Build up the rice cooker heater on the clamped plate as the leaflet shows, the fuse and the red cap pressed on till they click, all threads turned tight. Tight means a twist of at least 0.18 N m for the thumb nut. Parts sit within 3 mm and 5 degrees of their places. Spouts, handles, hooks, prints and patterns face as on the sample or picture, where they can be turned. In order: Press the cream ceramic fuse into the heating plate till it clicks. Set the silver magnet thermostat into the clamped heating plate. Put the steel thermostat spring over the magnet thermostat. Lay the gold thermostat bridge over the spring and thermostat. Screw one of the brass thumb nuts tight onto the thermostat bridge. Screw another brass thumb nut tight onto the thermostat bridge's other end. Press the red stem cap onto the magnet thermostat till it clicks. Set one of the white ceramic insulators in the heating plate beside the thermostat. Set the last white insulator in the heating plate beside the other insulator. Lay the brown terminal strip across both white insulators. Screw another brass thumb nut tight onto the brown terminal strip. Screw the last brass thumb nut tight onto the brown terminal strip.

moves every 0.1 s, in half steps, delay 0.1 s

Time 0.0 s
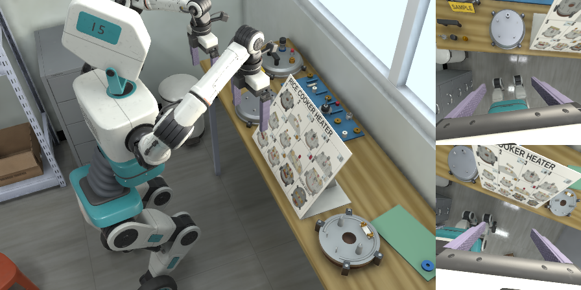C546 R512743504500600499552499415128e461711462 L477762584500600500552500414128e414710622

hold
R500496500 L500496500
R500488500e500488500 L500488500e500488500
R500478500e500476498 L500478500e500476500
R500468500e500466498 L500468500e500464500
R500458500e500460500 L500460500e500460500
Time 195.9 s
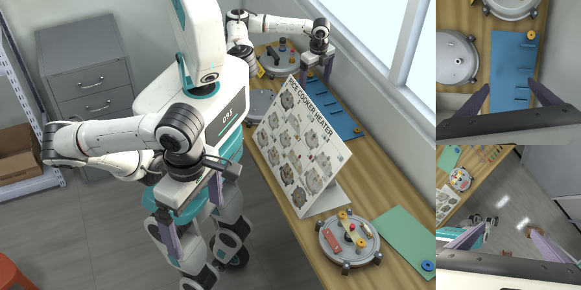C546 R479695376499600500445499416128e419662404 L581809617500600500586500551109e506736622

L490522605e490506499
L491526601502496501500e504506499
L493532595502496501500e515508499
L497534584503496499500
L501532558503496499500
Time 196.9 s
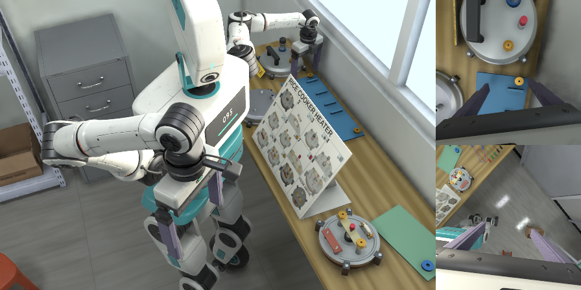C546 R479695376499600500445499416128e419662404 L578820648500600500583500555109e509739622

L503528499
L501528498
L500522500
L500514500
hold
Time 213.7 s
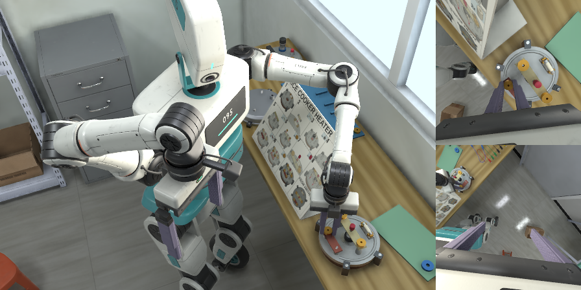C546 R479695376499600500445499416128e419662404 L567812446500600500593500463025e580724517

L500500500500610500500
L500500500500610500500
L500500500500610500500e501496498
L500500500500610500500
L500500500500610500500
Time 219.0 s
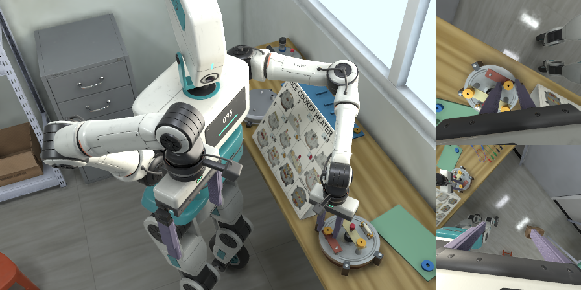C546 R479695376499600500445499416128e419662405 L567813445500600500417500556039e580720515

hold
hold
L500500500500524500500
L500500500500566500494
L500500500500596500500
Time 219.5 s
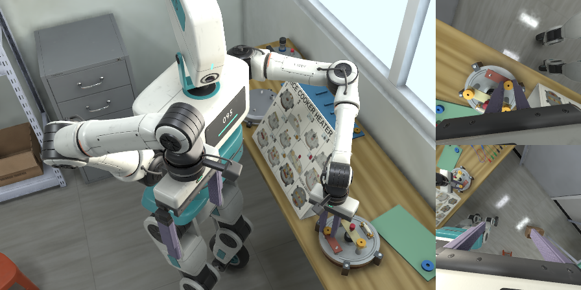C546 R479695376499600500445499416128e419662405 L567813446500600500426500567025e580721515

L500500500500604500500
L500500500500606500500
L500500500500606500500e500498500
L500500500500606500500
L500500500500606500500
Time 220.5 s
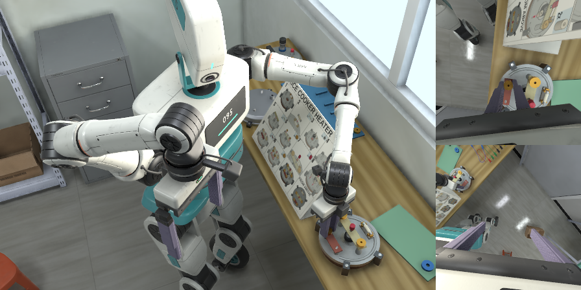C546 R479695376499600500445499416128e419662404 L567813446500600500591500541025e580723516

L500500500500606500500
L500500500500606500500
L500500500500606500500e498496495
L498500499500606500500
L498500499500606500500
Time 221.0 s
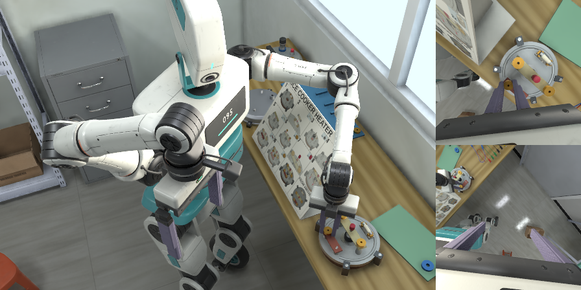C546 R479695376499600500445499416128e419662405 L567813446500600500584500446025e580723516

L498500499500606500500
L498500499500606500500
L498500499500606500500
L498500499500606500500
L498500499500606500500
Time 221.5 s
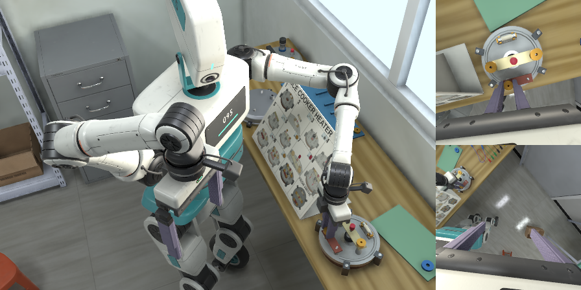C546 R479695376499600500445499416128e419662405 L567813446500600500500500400025e580725517

L498500499500606500500
L498500499500606500500e500496500
L498500499500604500500
L500500500500604500500
L500500500500606500500
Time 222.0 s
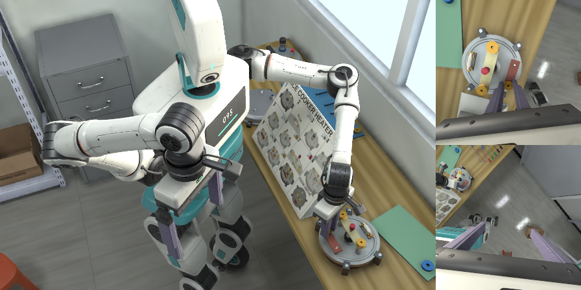C546 R479695376499600500445499416128e419662405 L567813445500600500416500445025e580725516

L500500500500582500500
L500500500500540500500
hold
hold
L500500500500500500514
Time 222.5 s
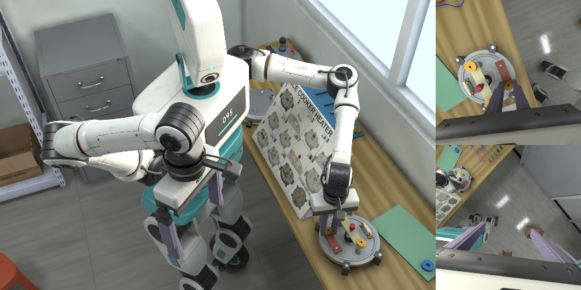C546 R479695376499600500445499416128e419662405 L567813445500600500400500490025e580725517

hold
hold
hold
L500500500500492500500
L500500500500452500500
L500500500500410500500
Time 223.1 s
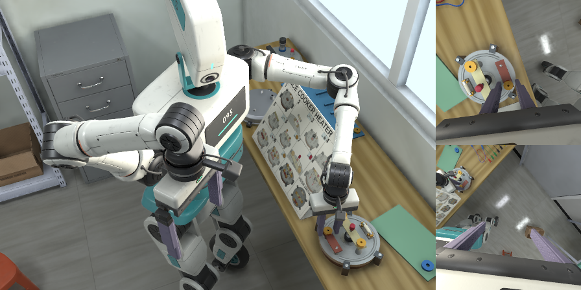C546 R479695376499600500445499416128e419662405 L567813445500600500401500483039e580725517

L500500500500392500500e500492500
L500500500500388500500
L500500500500388500500
L499502502500388500500
L500500500500388500500
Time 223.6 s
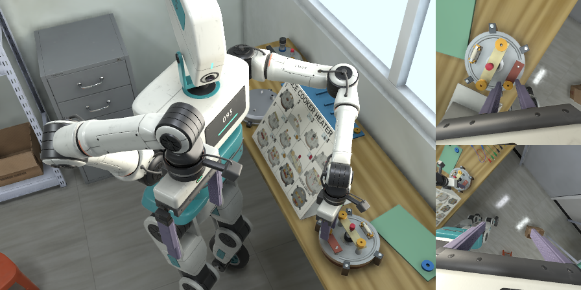C546 R479695376499600500445499416128e419662404 L567813445500600500462500407039e580724516

L500500500500388500500
L500500500500388500500
L500500500500388500500e502494501
L500500500500388500500
L500500500500388500500
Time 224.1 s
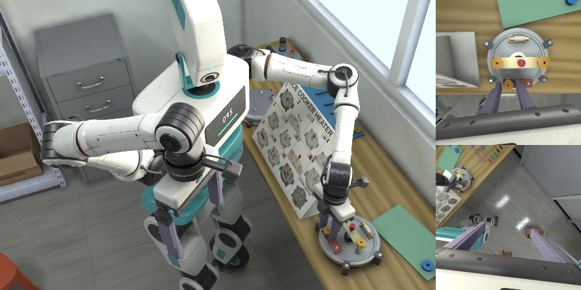C546 R479695376499600500445499416128e419662404 L567813446500600500562500422039e580724516

L500498500498388499500
L500498500498388499500
L500500500500390500500e498492495
L500500500500388500500
L500500500500388500500
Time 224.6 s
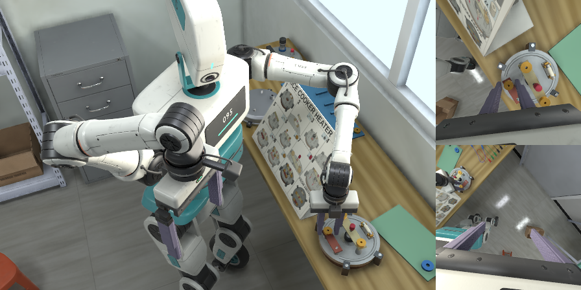C546 R479695376499600500445499416128e419662405 L567813446500600500599500515039e580723516

L500500500500388500500
L500500500500388500500
L500500500500388500500
L500500500500388500500
L500500500500388500500e498488495
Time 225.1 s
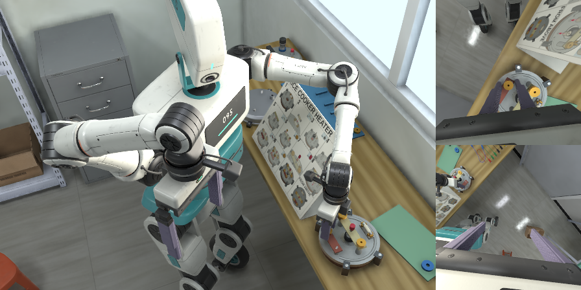C546 R479695376499600500445499416128e419662405 L567813446500600500535500594039e580723516

L500500500500388500500
L500500500500388500500
L500500500500388500500
L500500500500396500500
L498500499500436500500
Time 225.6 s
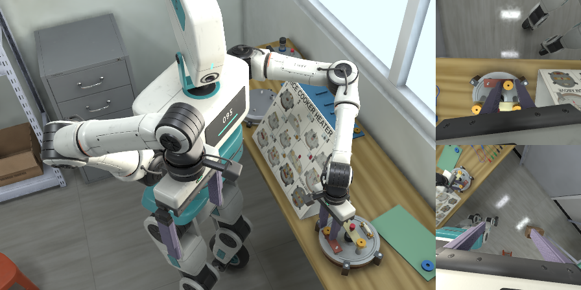C546 R479695376499600500445499416128e419662405 L567813446500600500436500577039e580721515

L498500499500478500500
L500500500
L500500500500500500500
hold
hold
L500500500500500500481
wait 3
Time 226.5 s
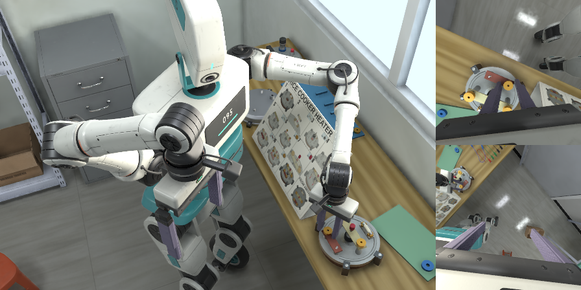C546 R479695376499600500445499416128e419662404 L567813445500600500422500563039e580721515

hold
hold
L500500500500508500500
L500500500500546500494
L500500500500588500500
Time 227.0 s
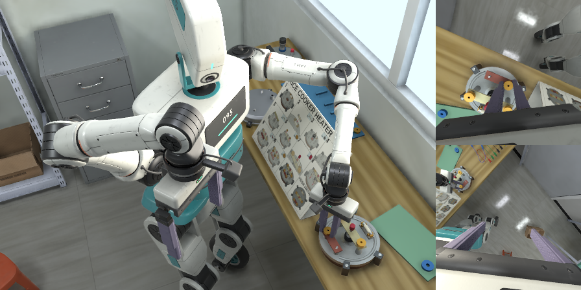C546 R479695376499600500445499416128e419662404 L567813445500600500427500568025e580721515

L500500500500606500500
L500500500500610500500
L500500500500610500500
L500500500500610500500
L500500500500610500500
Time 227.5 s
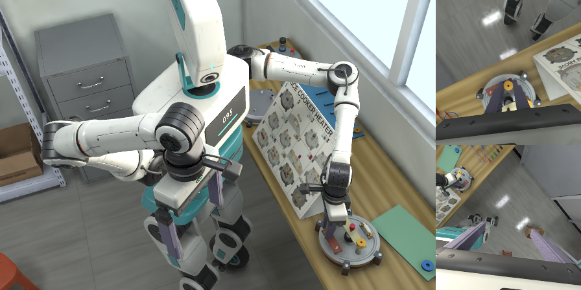C546 R479695376499600500445499416128e419662405 L567813446500600500518500598025e580723516

L500500500500610500500e499496497
L500500500500610500500
L500500500500610500500
L500500500501612498500
L501500498501612498500
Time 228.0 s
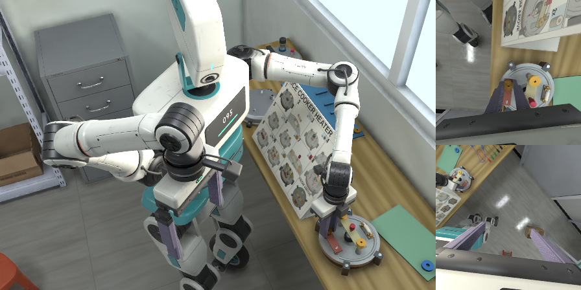C546 R479695376499600500445499416128e419662405 L567813446500600500594500535025e580723516

L501500498500610500500
L501500498500610500500
L500500500500610500500
L498500499500610500500
L498500499500610500500e499496497
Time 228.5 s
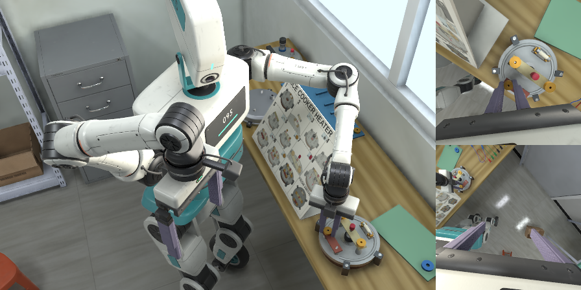C546 R479695376499600500445499416128e419662405 L567813446500600500577500436025e580724517

L498500499500610500500
L498500499500610500500
L498500499500610500500
L498500499500612500500
L498500499500612500500
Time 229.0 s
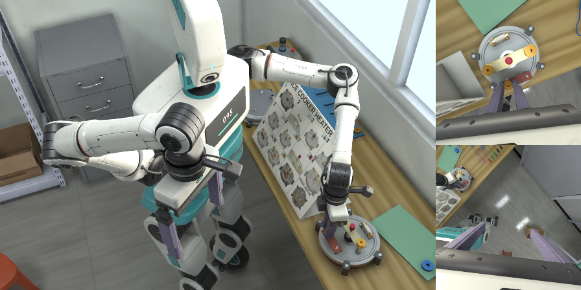C546 R479695376499600500445499416128e419662404 L567813446500600500484500401025e580725516

L498500499500610500500
L497500501500610500500
L497500501500610500500
L499500502500602500500e501496503
L499500502500564500500
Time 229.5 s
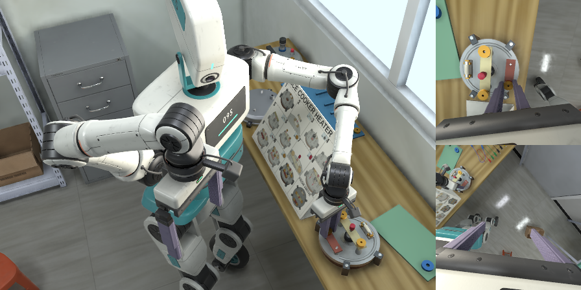C546 R479695376499600500445499416128e419662405 L567813445500600500407500463025e580725517

hold
L499500502500504500500
hold
hold
L499500502500498500514
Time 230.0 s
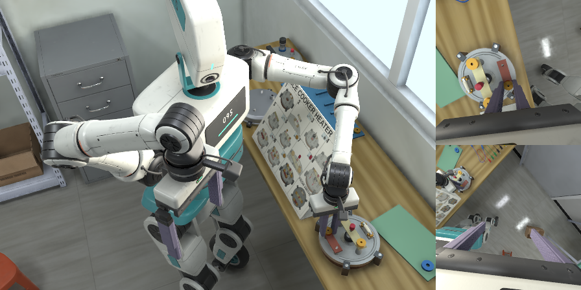C546 R479695376499600500445499416128e419662405 L567813445500600500402500482025e580725517

hold
hold
hold
L501500498500492500500
L501500498500454500500
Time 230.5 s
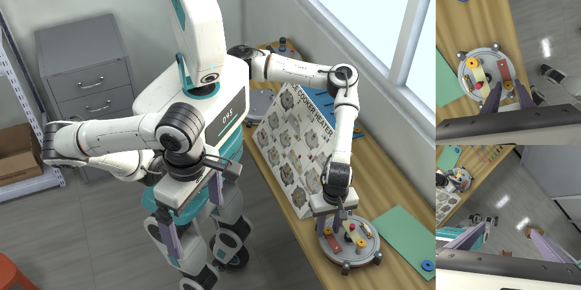C546 R479695376499600500445499416128e419662405 L567813446500600500402500479039e580725517

L500500500500410500500
L500500500500390500500
L500500500500386500500
L500500500500386500500
L500500500500388500500e500492500
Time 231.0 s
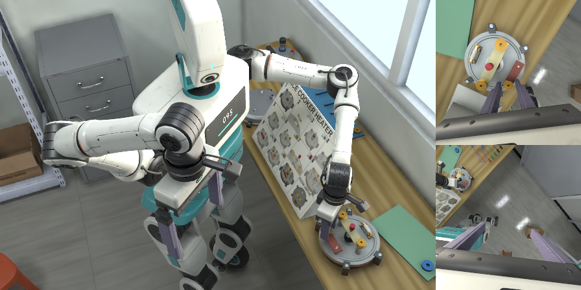C546 R479695376499600500445499416128e419662405 L567813446500600500462500408039e580725516

L500500500500388500500
L500500500500386500500
L500500500500386500500
L500500500500386500500
L500500500500386500500
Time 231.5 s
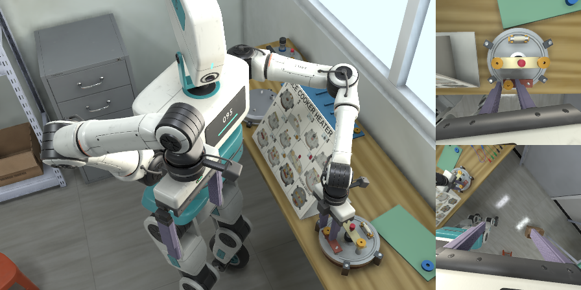C546 R479695376499600500445499416128e419662404 L567813445500600500563500422039e580724516

L500500500500386500500
L500500500498386499500e499490502
L500500500500388500500
L500500500500388500500
L500500500500386500500
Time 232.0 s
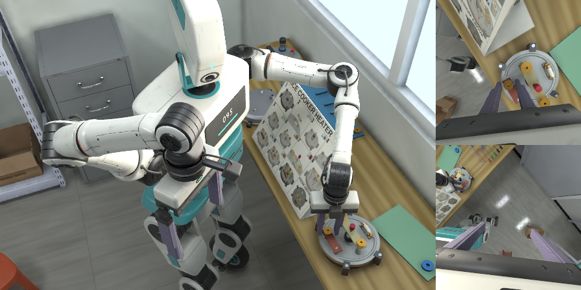C546 R479695376499600500445499416128e419662404 L567813446500600500598500517039e580723516

L500500500500386500500
L500500500500386500500
L500500500501386498500
L500500500501386498500e498492495
L500500500500388500500
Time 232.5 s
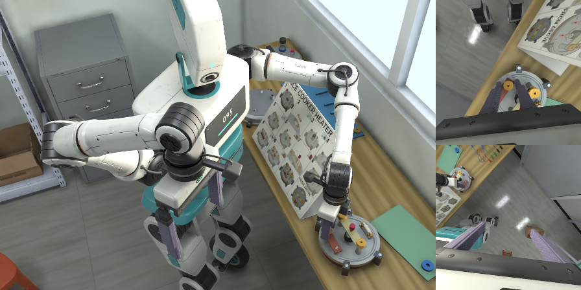C546 R479695376499600500445499416128e419662404 L567813446500600500531500595039e580722516

L500500500500396500500
L500500500500434500500
L500500500500476500500
hold
hold
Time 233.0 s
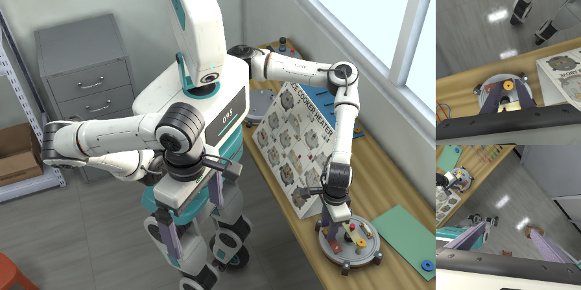C546 R479695376499600500445499416128e419662405 L567813446500600500481500598039e580722516

L500500500500500500481
hold
hold
hold
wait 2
L500500500500508500494
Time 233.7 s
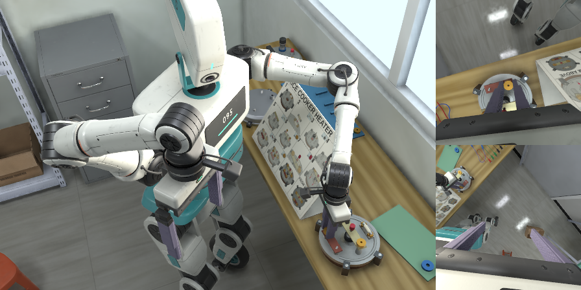C546 R479695376499600500445499416128e419662405 L567813446500600500481500598025e580722516

L500500500500542500500
L500500500500580500500
L500500500500596500500
L500500500500598500500
L500500500500600500500e499494497
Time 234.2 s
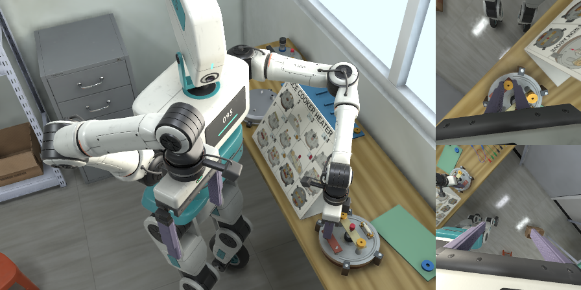C546 R479695376499600500445499416128e419662405 L567813446500600500547500588025e580723516

L500500500500600500500
L500500500500600500500
L500500500500600500500
L500500500500600500500
L500500500500600500500
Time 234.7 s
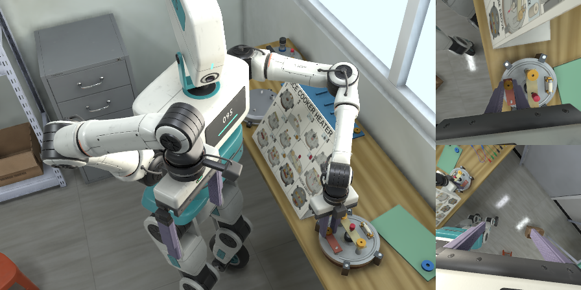C546 R479695376499600500445499416128e419662405 L567813446500600500599500513025e580723516

L500500500500600500500
L500500500500600500500
L500500500500600500500
L500500500500602500500
L500500500500604500500
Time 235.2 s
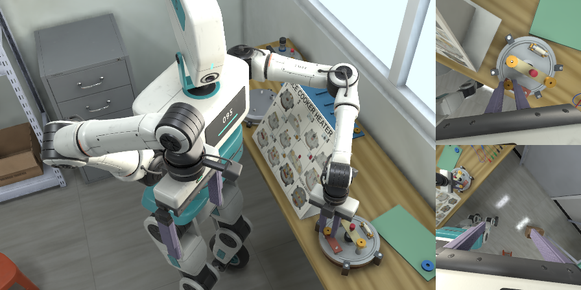C546 R479695376499600500445499416128e419662405 L567813446500600500571500429026e580724517

L500500500500598500500
L500500500500562500500
hold
L500500500500504500504
hold
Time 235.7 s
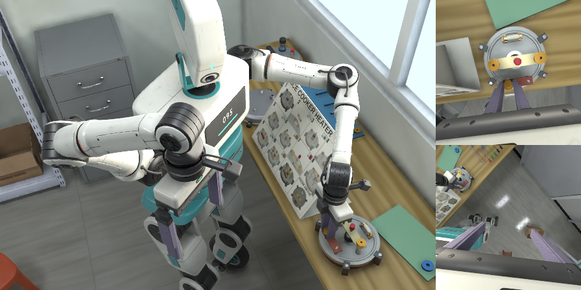C546 R479695376499600500445499416128e419662405 L567813446500600500531500405025e581725517

hold
hold
hold
hold
L500500500500500500511
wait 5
L500486500
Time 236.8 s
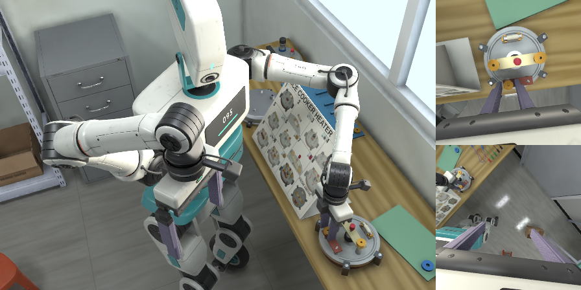C546 R479695376499600500445499416128e419662405 L567813446500600500531500405036e581725517

L500474500e500480500
L500480500
hold
hold
hold
L506464502500494500540
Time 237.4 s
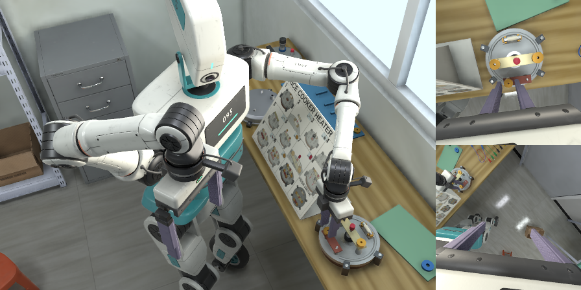C546 R479695376499600500445499416128e419662404 L567809446500600500531500405036e581722517

L517430506500484500540
L549436518500472500540
L579462528500464500540
L594478534500462500540
L597484537500464500527
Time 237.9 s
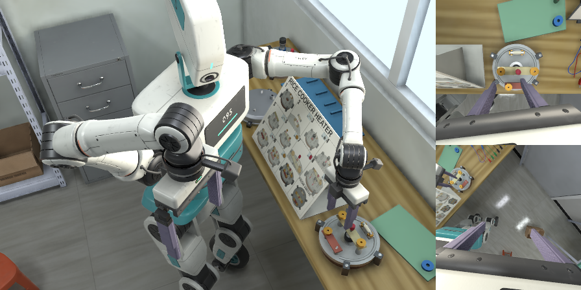C546 R479695376499600500445499416128e419662404 L579797450500600499552499415087e583716526

L595488543500468500500
L590490551501470498500
L581492563503472499500
L574492573500472500500
L559494583500472500500e504490567
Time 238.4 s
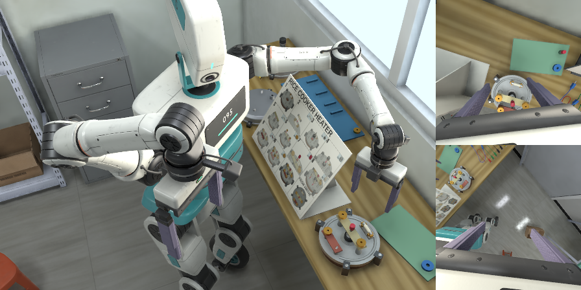C546 R479695376499600500445499416128e419662404 L604794464500600500575500434104e585716539

L547496593501474498500
L533500599501474498500
L521502601500472500500
L512502604502472501500
L505502606502474501500
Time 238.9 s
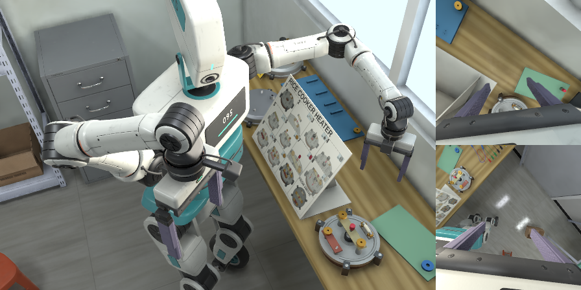C546 R479695376499600500445499416128e419662405 L614793491500600499590499456104e584716562

L496506605502474501500
L493510604502474501500
L491512603500474500500
L491514603500472500500e455506584
L491516603502472501500
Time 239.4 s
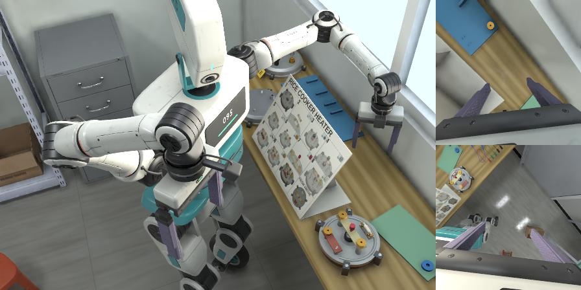C546 R479695376499600500445499416128e419662405 L613796519501600499598499479104e574718587

L491520601502472501500
L491528601502470501500
L492534599499470502500
L491542595499470502500
L492552588502470501500
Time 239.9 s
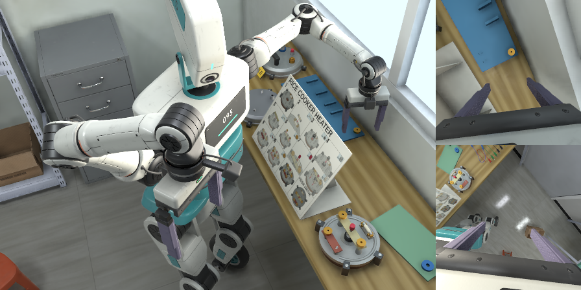C546 R479695376499600500445499416128e419662405 L610803547500600499600500507104e559724604

L493564572503470499500
L496568552500472500500
L499556532500480500500
L500538513500488500500
L499518502
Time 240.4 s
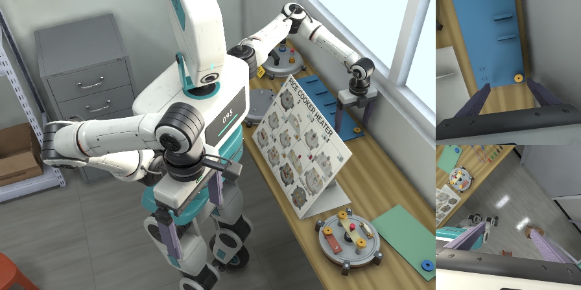C546 R479695376499600500445499416128e419662405 L609819562500600500595500531104e555726608

hold
L501500498
hold
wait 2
L500514500
L500528500
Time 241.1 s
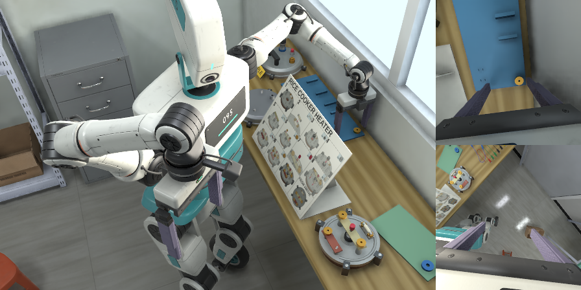C546 R479695376499600500445499416128e419662405 L609820562500600499595500532104e556726607

L500530500
L500524500
L500514500
hold
hold
